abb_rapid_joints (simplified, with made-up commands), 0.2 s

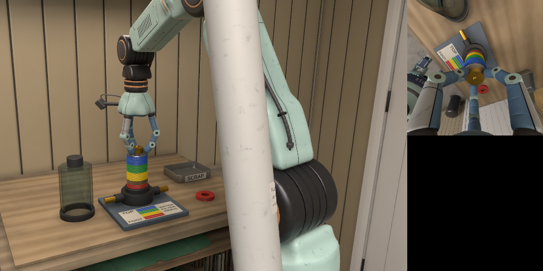R joints 21 13 94 4 63 59, 442 -165 994, 1 -1 -100, 16 -99 1, 33, tips 0 -22 147, 19 16 147, -24 10 147. Torso joints 190. Base. Camera -232 549 1275, 53 -81 -24, -83 -55 4
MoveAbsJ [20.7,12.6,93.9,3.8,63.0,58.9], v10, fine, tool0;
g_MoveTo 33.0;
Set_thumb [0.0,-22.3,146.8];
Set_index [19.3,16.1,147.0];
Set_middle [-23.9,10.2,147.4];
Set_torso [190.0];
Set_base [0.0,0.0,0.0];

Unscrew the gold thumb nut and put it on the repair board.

MoveAbsJ [20.7,12.8,93.5,3.6,63.6,31.1], v10, fine, tool0;
g_MoveTo 18.2;
Set_thumb [0.0,5.5,131.0];
Set_index [-12.6,-7.9,122.9];
Set_middle [13.1,-7.0,122.5];
Set_base [-0.1,0.0,0.0];
